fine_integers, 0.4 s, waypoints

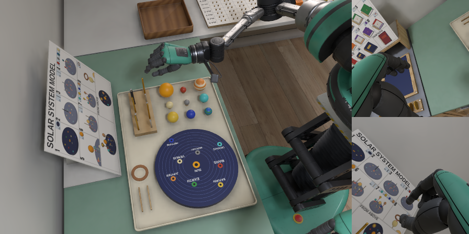R 593 -361 219, 75 -22 -63, 65 4 76, 9, tips 15 29 124, 15 64 125, 6 43 75, -10 40 66, -22 39 59. L 404 252 320, 0 -1 -100, -100 -1 0, 96, tips 15 12 123, 21 -106 124, 4 -106 125, -12 -107 122, -28 -104 102. Base. Camera 717 257 911, -17 -52 -84, -94 34 -2
59297,-36124,21911,16904,15814,5596,925,1477,2943,12436,1543,6411,12542,613,4326,7473,-991,3993,6601,-2165,3916,5949,40374,25162,32011,22313,-22076,68,9600,1513,1201,12308,2106,-10568,12422,401,-10622,12529,-1250,-10688,12155,-2810,-10441,10219,0,0,0

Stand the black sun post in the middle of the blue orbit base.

63879,-38807,19068,19873,18931,3098,920,1478,2953,12436,1497,6462,12491,607,4314,7470,-998,3978,6644,-2130,3902,5999,40389,25163,32000,22312,-22076,66,9600,1513,1201,12309,2106,-10568,12423,401,-10622,12529,-1250,-10689,12155,-2810,-10441,10219,3,-1,0
